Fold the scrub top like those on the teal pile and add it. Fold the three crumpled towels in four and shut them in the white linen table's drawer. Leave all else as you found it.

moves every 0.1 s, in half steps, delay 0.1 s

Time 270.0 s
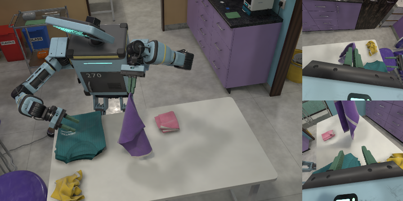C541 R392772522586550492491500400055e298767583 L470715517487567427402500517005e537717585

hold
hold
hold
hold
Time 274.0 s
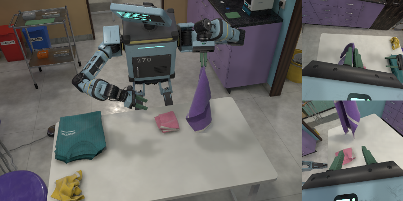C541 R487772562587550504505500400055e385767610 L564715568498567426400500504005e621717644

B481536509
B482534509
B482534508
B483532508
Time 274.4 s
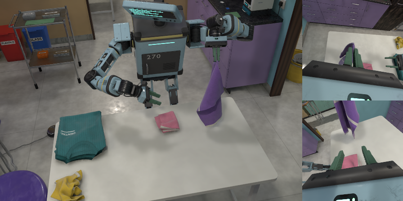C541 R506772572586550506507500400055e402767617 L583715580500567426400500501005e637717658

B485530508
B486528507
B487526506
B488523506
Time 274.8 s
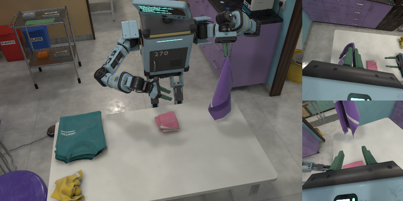C541 R521772580586550508510500400055e416767623 L597715591501567426400500498005e651717669

B489521506
B490519505
B492516504
B493513503
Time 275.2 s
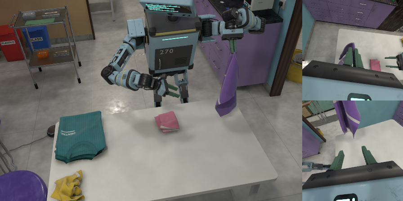C541 R530772586586550510511500401055e426767628 L607715597503567426400500497005e660717678

B495510503
B496508502
B497505501
hold
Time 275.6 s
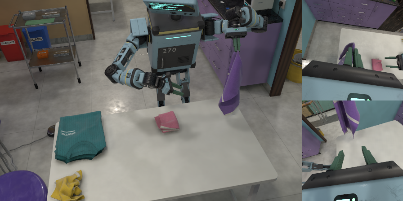C541 R537772590586550511512500401055e431767630 L613715602503567426400500496005e664717682

hold
hold
hold
hold
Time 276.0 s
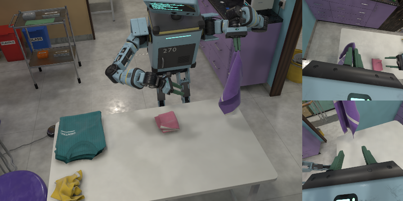C541 R537772590586550511512500401055e432767630 L613715602503567426400500496005e665717683

hold
hold
hold
hold
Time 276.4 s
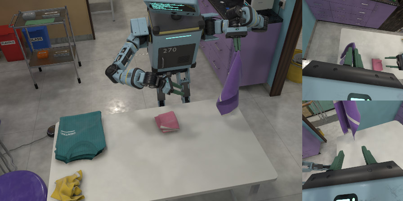C541 R537772590586550511512500401055e432767630 L613715602503567426400500496005e665717683

hold
hold
hold
hold
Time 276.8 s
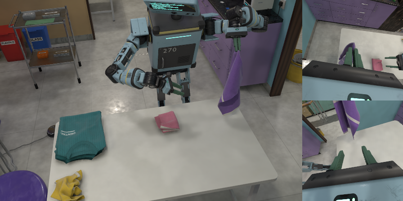C541 R537772590586550511512500401055e432767630 L613715602503567426400500496005e665717683

hold
hold
hold
hold
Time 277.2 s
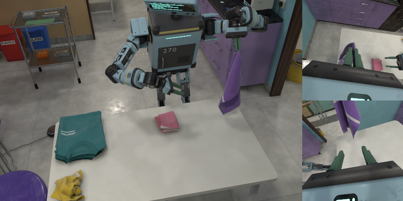C541 R537772590586550511512500401055e432767630 L613715602503567426400500496005e665717683

hold
hold
hold
hold
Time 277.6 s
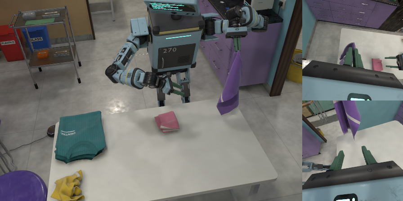C541 R537772590586550511512500401055e432767630 L613715602503567426400500496005e665717683

hold
hold
hold
hold
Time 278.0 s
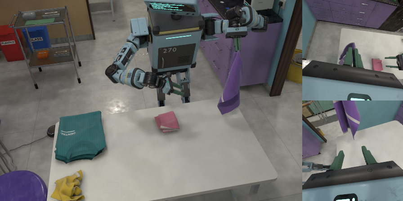C541 R537772590586550511512500401055e432767630 L613715602503567426400500496005e665717683

hold
hold
hold
hold
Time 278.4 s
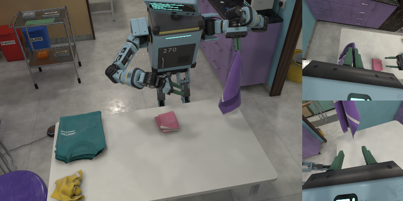C541 R537772590586550511512500401055e432767630 L613715602503567426400500496005e665717683

hold
hold
hold
hold
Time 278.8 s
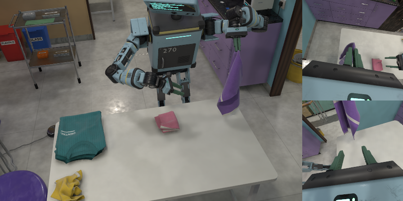C541 R537772590586550511512500401055e432767630 L613715602503567426400500496005e665717683

hold
hold
hold
hold
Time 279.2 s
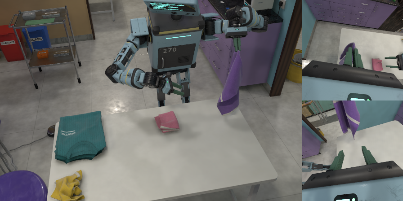C541 R537772590586550511512500401055e432767630 L613715602503567426400500496005e665717683

hold
hold
hold
hold
